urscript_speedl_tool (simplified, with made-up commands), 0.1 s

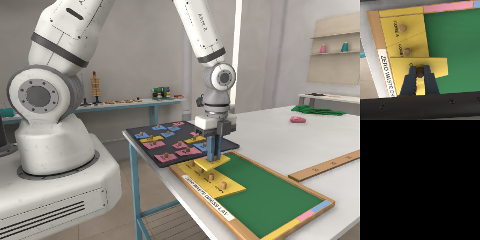R 98 245 523, -1 100 2, 88 0 48, 12. Base. Camera 318, 0 25 97, 100 0 0

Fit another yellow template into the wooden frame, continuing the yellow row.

speedl(in_tool([-0.233, -0.036, -0.003, 0.00, 0.00, 0.00]), a=5)
rq_move(254)
set_base([0.000, 0.000, 0.00])
